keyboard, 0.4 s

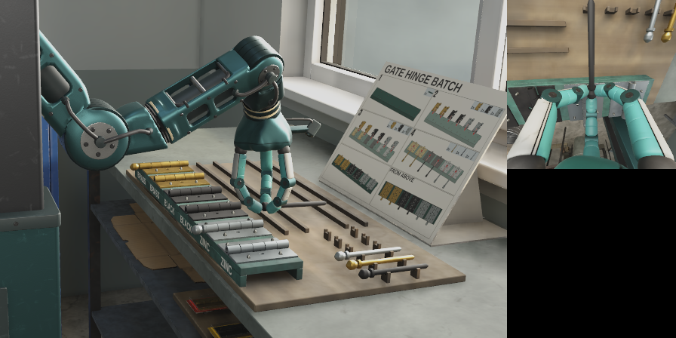R 36 391 1216, 7 99 -10, -12 -10 -99, 9, tips 0 -13 151, 11 7 151, -11 6 150. Base. Camera 476, 1 26 96, 100 -5 0

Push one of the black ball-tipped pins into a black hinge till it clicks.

> a87 w30 i2 z19
